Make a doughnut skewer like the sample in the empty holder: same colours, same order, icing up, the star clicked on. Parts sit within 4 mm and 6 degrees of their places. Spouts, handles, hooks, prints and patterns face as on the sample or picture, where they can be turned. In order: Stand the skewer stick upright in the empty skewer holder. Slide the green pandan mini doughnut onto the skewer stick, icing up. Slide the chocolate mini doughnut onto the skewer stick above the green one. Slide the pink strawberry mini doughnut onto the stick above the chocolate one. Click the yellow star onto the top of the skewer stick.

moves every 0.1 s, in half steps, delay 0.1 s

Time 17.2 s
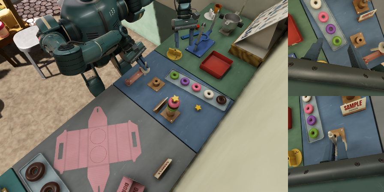C560 R504665395561572467442512419007e441597349 L551648415511587451402500478062e552620514

R502498512470476495500
R501498508480484497500
hold
R500500502498498500500
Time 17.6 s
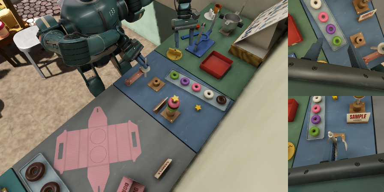C560 R504665397568564464453500412007e444595354 L551648415511587451402500478062e552620514

hold
R500500500
R504500499
R521502493
R540504488
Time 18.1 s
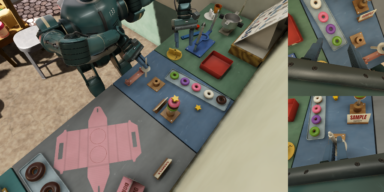C560 R506665396568564464453500412007e445595354 L551648415511587451402500478062e552620514

R559504485e509504506
R568506483e513508508
R551514486e513514504
R528526492
